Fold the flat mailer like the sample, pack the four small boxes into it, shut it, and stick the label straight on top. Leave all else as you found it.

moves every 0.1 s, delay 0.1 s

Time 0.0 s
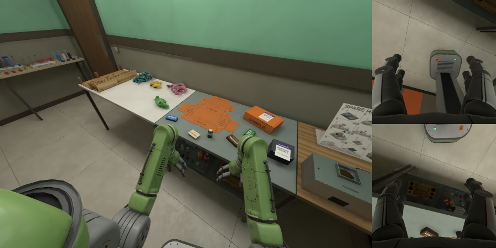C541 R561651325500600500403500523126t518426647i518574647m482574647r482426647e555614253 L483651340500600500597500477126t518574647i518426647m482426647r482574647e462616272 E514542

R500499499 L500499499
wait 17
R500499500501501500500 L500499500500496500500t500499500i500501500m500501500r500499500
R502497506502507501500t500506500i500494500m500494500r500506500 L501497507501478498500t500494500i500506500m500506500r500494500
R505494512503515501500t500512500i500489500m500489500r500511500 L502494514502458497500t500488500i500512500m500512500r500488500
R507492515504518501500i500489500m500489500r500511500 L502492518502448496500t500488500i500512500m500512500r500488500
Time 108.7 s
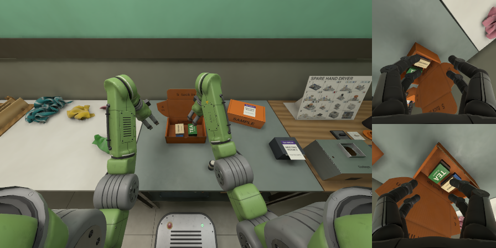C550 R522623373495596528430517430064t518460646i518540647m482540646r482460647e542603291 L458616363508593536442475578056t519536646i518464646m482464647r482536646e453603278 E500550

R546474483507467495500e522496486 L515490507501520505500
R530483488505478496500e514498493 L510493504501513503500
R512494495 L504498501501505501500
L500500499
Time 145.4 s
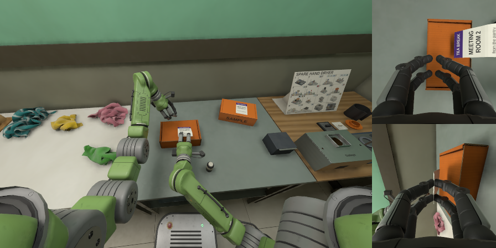C550 R502635351503528596503596472000t519496645i518506646m482504646r482494646e556641246 L482634387545589504509500400006t518511647i518489647m482489646r482510647e454607313 E500550

R482509534498500500500
R488510525495500500500i500471481m500472482r500530481
R495510517493500499500
R498508510493500499500
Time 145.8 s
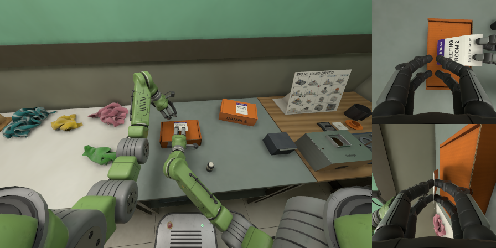C550 R495640363504532595503595468000t519496645i518506646m482504646r482494646e546641254 L482634387545589504509500400006t518511647i518489647m482489646r482510647e454607313 E500550

R500505505
hold
hold
hold
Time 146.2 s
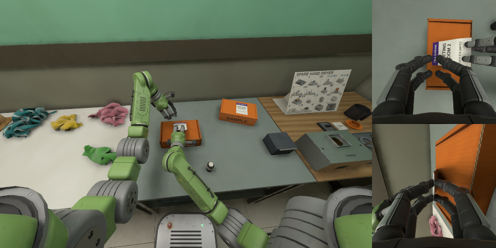C550 R494642366504537593504593463000t519496645i518506646m482504646r482494646e545641256 L482634387545589504509500400006t518511647i518489647m482489646r482510647e454607313 E500550

hold
hold
R501498498
R502498498
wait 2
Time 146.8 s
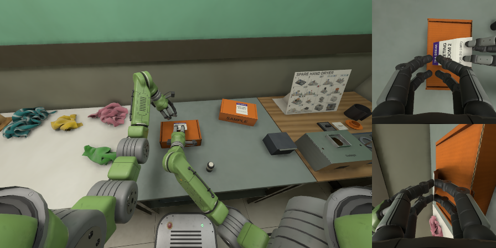C550 R495641365504537593504593463000t519496645i518506646m482504646r482494646e545641256 L482634387545589504509500400006t518511647i518489647m482489646r482510647e454607313 E500550

hold
R500503499494499500500 L511508498
R500506500488499499500 L522517498
R500506500485499499500 L528522497
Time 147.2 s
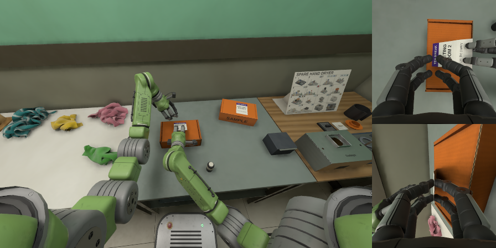C550 R495643366504544590505590456000t519496645i518506646m482504646r482494646e544640257 L487638387545589504509500400006t518511647i518489647m482489646r482510647e456610313 E500550

R500506500485499499500 L526521498
R500507500485500499500 L519519498
R499506500486500499500 L512516498
R499504499491500499500 L507514498
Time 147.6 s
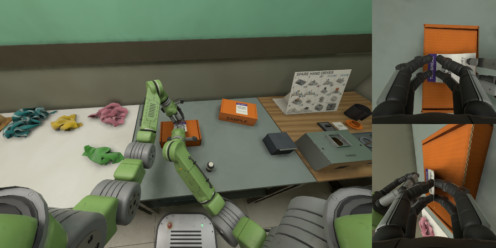C550 R494646366504560580506580440000t519496645i518506646m482504646r482494646e541637261 L494645387545589504509500400006t518511647i518489647m482489646r482510647e459613311 E500550

L505513498
L503510498
L501507498
L500510498500501500500
